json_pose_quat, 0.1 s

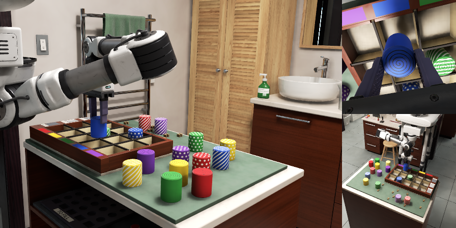R 544 89 146, 1 0 -100, 0 100 0, 47. Base. Camera -63 -834 405, 70 69 -22, 71 -71 3
{"arm": {"position": [0.544, 0.089, 0.146], "rotation": [0.005, 0.002, 1.000, -0.001], "gripper": 0.047}, "base": [0.000, 0.000, 0.000]}

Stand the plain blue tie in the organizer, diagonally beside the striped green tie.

{"arm": {"position": [0.533, 0.090, 0.134], "rotation": [0.002, 0.001, 1.000, 0.002], "gripper": 0.045}}
